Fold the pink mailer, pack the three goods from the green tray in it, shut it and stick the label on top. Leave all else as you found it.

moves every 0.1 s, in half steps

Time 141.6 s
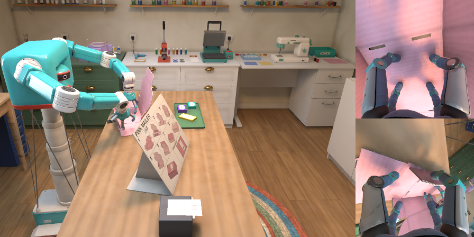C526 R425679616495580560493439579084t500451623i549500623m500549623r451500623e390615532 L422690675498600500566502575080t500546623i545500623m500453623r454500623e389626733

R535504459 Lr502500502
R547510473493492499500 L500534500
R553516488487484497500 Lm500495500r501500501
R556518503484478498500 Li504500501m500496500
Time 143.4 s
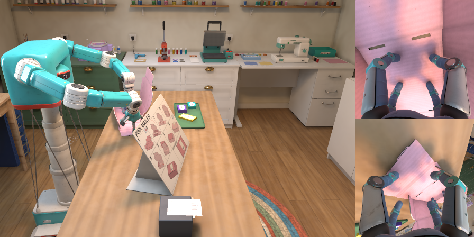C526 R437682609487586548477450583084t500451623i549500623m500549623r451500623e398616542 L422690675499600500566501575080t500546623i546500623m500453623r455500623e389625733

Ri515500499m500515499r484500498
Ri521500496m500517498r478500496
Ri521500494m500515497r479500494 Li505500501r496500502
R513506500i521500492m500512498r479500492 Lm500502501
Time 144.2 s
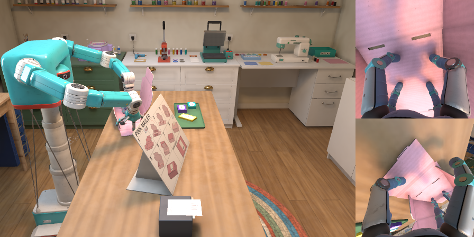C526 R438682609487586548477450583096t500467623i585500614m500576620r413500614e398616543 L422690675499600499566501575080t500546623i546500623m500453623r455500623e389626734

Ri507500496m500506498r493500496 Li506500502
Ri506500497m500506498r493500496
Ri506500496m500505498r493500495 Lm500503500r493500501
Ri506500496
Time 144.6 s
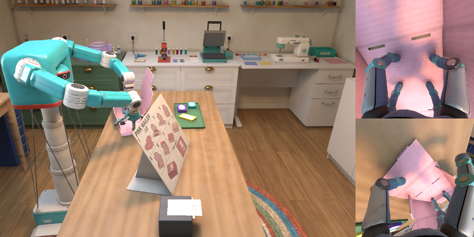C526 R437682609487586548477450583104t500467623i592500611m500584617r405500609e398616543 L422690675499600499566501575080t500546623i546500623m500453623r455500623e389626734

R509506507i506500496 Lm500503500
R507508523 Lm500503500
R504510537 Lr492500501
R503510538i501500499
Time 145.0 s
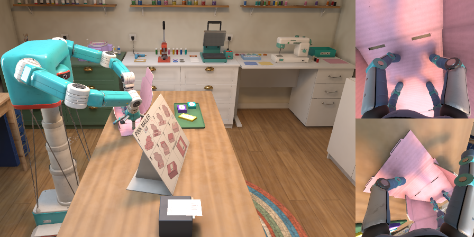C526 R437682614487586548477450583104t500467623i598500606m500585617r402500607e399617545 L422690675499600499566501575079t500546623i546500623m500454623r455500623e389625733

R504510537 Li507500501
R504510537 Lm500502500
R506508531
R509508515
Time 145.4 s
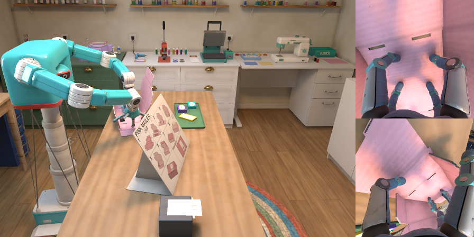C526 R435683622486586549477450583104t500467623i598500606m500585617r402500607e400618548 L422690675499600499566501575079t500546623i546500623m500455623r455500623e389625733

Lm500501500r491500500
Li508500501
hold
Rt500483500i466500517m500480506r533500516 Lr491500501
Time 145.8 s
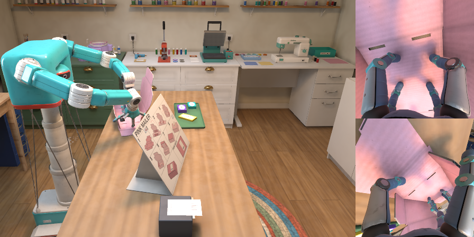C526 R435683622487586549477450583104t500467623i598500606m500585617r402500607e400618549 L422690675498600500566501575079t500546623i546500623m500455623r454500623e389625733

Ri463500517m500476506r537500516
Rt500485500i469500514r533500513
Rt500493499i494500504m500485501r521500504 Li509500501r490500501
R513506503t500496500i503500502m500487501r516500502 Lm500500501
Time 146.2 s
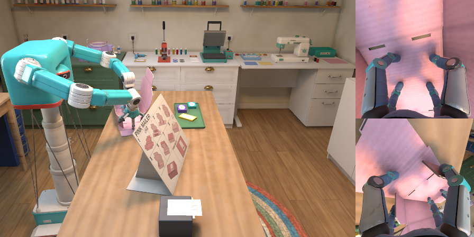C526 R435683622486586549477450583098t500450623i569500622m500561623r438500622e400618549 L422690675498600500566501575079t500546623i546500623m500455623r454500623e389625733

R512506504t500492500i502500502m500492501r509500501
R512504507t500504501i478500504m500487502r514500502
R512504507t500521498i453500501m500468497r532500497
R512506507t500538492i435500489m500450485r551500485 Lm500499500
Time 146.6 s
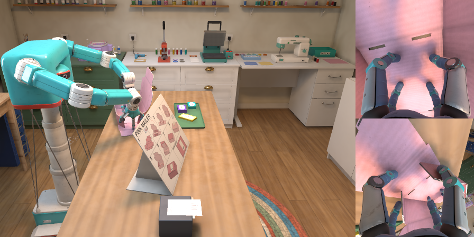C526 R435682623486586549477450583079t500453624i557500626m500545624r454500624e401618549 L422690675498600499566502575079t500546623i546500623m500455623r454500623e389626733

R512506507t500535490i441500482m500452481r549500481 Li510500501r489500501
R511504506t500485501i513500497m500520501r480500501
R511504506t500473505i538500503r458500508
R511506506i551500505r446500508
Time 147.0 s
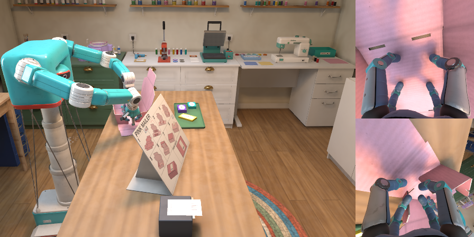C526 R435682624487586549477450583034t500470621i519500619m500518618r482500618e401618549 L422690675498600500566501575079t500546623i546500623m500455623r454500623e389625733

Ri543500498r454500499
Ri538500496r480500497
Ri529500495m500503500r503500500 Lm500499501r487500502
Ri498500501r514500502
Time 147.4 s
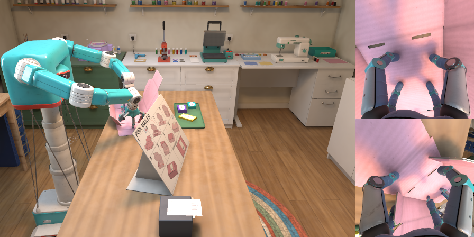C526 R434682625486586549477449583083t500451623i567500619m500548623r437500621e401618550 L422690675499600500567501574079t500546623i548500623m500454623r455500623e389626733

Ri484500504r515500502 Li507500501
Ri480500504r513500501 Li506500501m500498500r486500501
R514506498r510500500
Ri493500501
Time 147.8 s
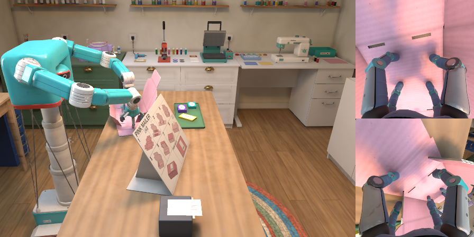C526 R435682625487586549477450583083t500452623i553500622m500549623r450500623e401618550 L422690675499600499567501574079t500546623i548500623m500454624r455500624e389626734

Rr505500500 Li505500501r485500500
Lm500500499
Rr502500500 Lm500501500
Rr500500501 Li505500501r484500500
